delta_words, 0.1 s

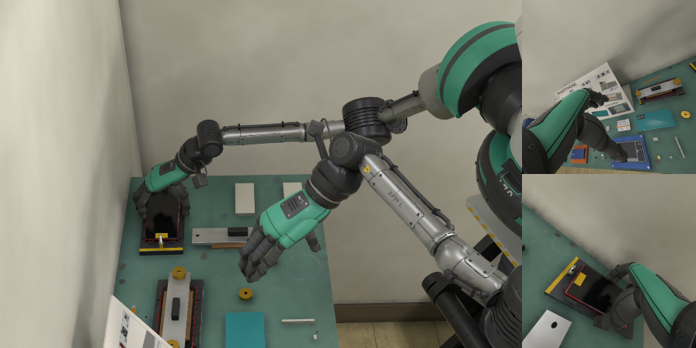R -208 1149 1153, -2 100 1, -100 -2 -4, 77, tips 15 1 124, 24 93 125, 6 92 125, -10 40 66, -21 39 60. L 36 870 775, 0 100 0, 94 0 34, 96, tips 15 12 123, 21 -106 124, 4 -106 125, -13 -107 122, -28 -104 102. Base. Camera 1183, 0 67 74, 100 -1 0

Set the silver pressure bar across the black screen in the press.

R right 5 tipaway 0 close 1t500500500i500500500m500500500r500500500l501500500 L right 0 B500500500
